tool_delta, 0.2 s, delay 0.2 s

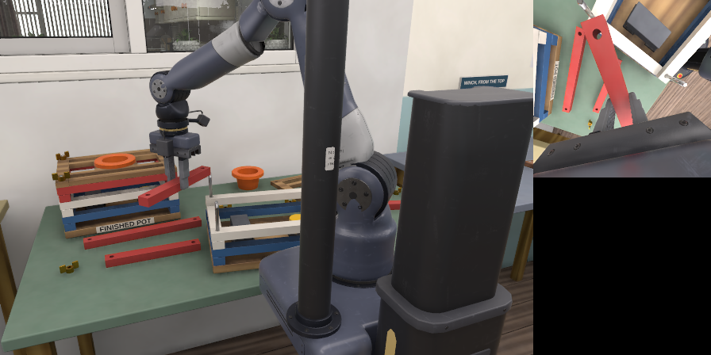R -210 343 905, 0 100 0, 89 0 -45, 27. Base. Camera 549, 0 34 94, 100 0 0

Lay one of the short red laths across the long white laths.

R559543481500500436473 B500500500
